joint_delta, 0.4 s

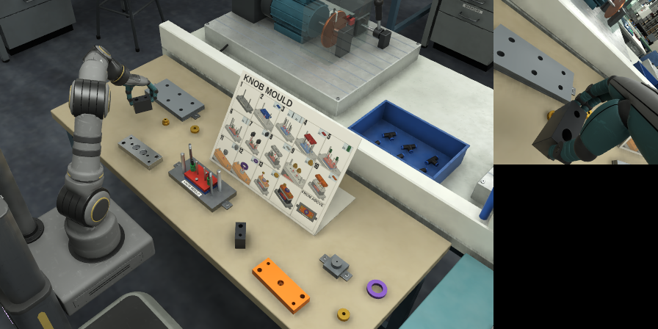R joints -17 22 38 96 -55 66 97, 437 281 114, 1 0 -100, 93 -37 1, 50, tips 13 6 105, 17 69 105, 3 69 105. Torso joints 487. Base. Camera -245 -883 1151, 49 50 -71, 71 -70 0

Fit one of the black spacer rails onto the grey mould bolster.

R667236464710705299207485t502532494i500481496m500488497
